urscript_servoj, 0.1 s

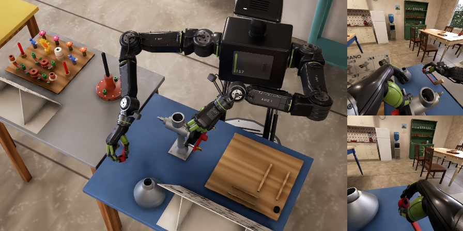R joints 73 84 -89 101 -144 31 -74, 543 -465 888, 50 34 -80, 70 -70 14, 21, tips 15 29 124, 24 64 125, 5 66 125, -10 43 56, -22 42 50. L joints 102 11 -84 98 70 -54 92, 439 -193 1078, -16 -59 -80, -95 31 -4, 34, tips 15 -23 124, 24 -71 125, 6 -71 125, -10 -40 66, -21 -39 60. Torso joints 358. Base. Camera 1445 28 2475, -58 -17 -80, -23 97 -3
servoj([1.2821, 1.4716, -1.5620, 1.7707, -2.5113, 0.5463, -1.2956]) # right
rq_move(200) # right
set_thumb([0.015, 0.029, 0.124]) # right
set_index([0.024, 0.064, 0.125]) # right
set_middle([0.005, 0.066, 0.125]) # right
set_ring([-0.010, 0.043, 0.056]) # right
set_little([-0.022, 0.042, 0.050]) # right
servoj([1.7821, 0.1843, -1.4655, 1.7145, 1.2261, -0.9364, 1.6142]) # left
rq_move(166) # left
set_thumb([0.015, -0.023, 0.124]) # left
set_index([0.024, -0.071, 0.125]) # left
set_middle([0.006, -0.071, 0.125]) # left
set_ring([-0.010, -0.040, 0.066]) # left
set_little([-0.021, -0.039, 0.060]) # left
set_torso([0.358])
set_base([0.000, 0.000, 0.0000])

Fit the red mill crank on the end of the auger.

servoj([1.2215, 1.5910, -1.5773, 1.8213, -2.6504, 0.2191, -1.1594]) # right
rq_move(239) # right
set_thumb([0.018, 0.058, 0.113]) # right
set_index([0.022, 0.050, 0.120]) # right
set_middle([0.005, 0.052, 0.119]) # right
set_little([-0.021, 0.041, 0.051]) # right
servoj([1.7811, 0.1842, -1.4662, 1.7114, 1.2273, -0.9355, 1.6113]) # left
rq_move(165) # left
set_little([-0.021, -0.040, 0.059]) # left
